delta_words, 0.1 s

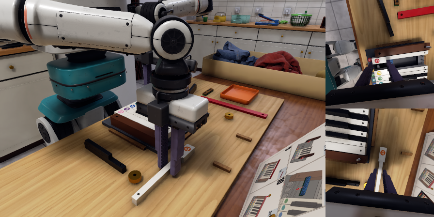R 13 306 328, 0 100 0, 78 0 -62, 22. L -26 287 639, 0 100 0, 78 0 -63, 49. Base. Camera 1145, 0 46 89, 100 0 0

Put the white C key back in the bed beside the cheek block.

R right 0 tipaway 0 close 14 L open 15
